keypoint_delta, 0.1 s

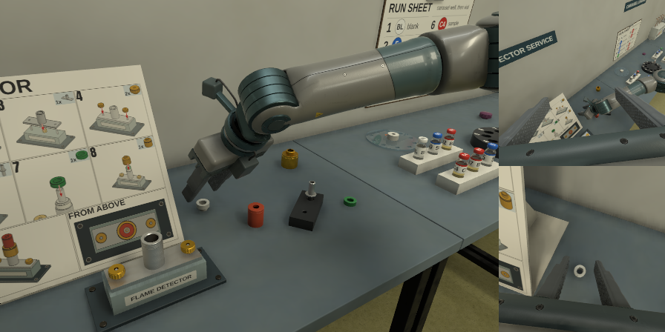R -77 356 592, -42 80 44, 72 0 69, 49. L -97 -188 320, 13 55 82, 99 -5 -12, 128. Camera 402, 1 46 89, 100 -3 0

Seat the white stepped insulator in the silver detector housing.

R501513498 L500500500
